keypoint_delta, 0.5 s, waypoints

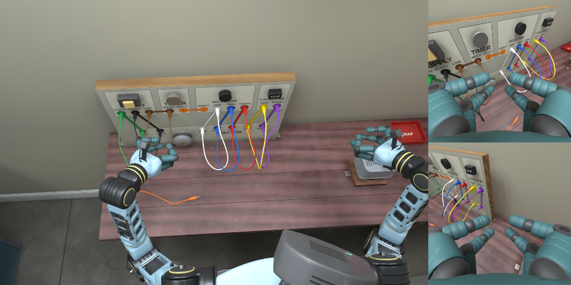R 431 857 466, -49 42 76, 84 0 54, 25, tips 19 -21 109, 19 21 110, -19 17 131, -19 -17 131. L -144 856 435, 41 43 81, 89 1 -45, 25, tips 19 20 109, 19 -21 109, -19 -17 131, -19 17 131. Base. Camera 1996, 0 89 46, 100 0 0

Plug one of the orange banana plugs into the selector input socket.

R501500500496501498504501503t500500500i500500500m500500500r500499500 L501500500496500503504500498t500499499i500500500m500500500r500500500 B488549500
